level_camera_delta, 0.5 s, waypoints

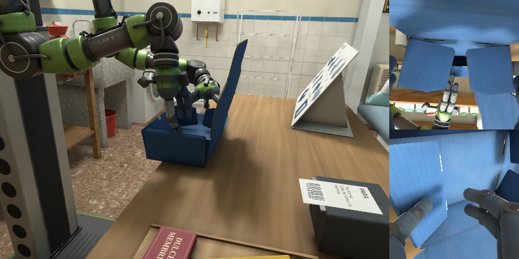R -27 245 695, 25 92 31, 23 -37 90, 41, tips 0 -38 148, 12 20 146, -12 20 147. L 24 290 887, -24 42 -87, 96 -2 -27, 126, tips 0 85 139, 12 -79 144, -12 -81 142. Base. Camera 1206, 1 37 93, 100 -3 0

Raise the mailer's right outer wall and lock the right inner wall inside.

R499485500501500500485t500516497i500500500m500500499 L499499501500500500500t500518487i500476484m500479487 B500500500
